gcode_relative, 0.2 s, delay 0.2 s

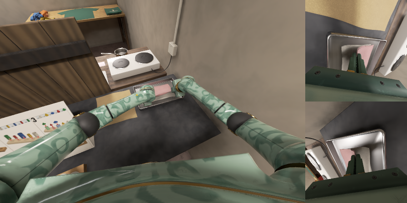R 602 -209 50, 52 12 -85, -83 -17 -53, 3. L 554 6 49, 51 10 -85, 84 17 52, 3. Base. Head -6 55. Camera 123 -7 627, 57 -6 -82, -10 -99 0

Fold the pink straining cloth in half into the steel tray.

T1 G91 G1 X-3.4 Y-0.9 Z-3.5 A0.3 B0.5 C0.0 S5.6
T2 G91 G1 X-3.6 Y-0.5 Z-3.7 A-0.4 B0.5 C0.0 S5.1
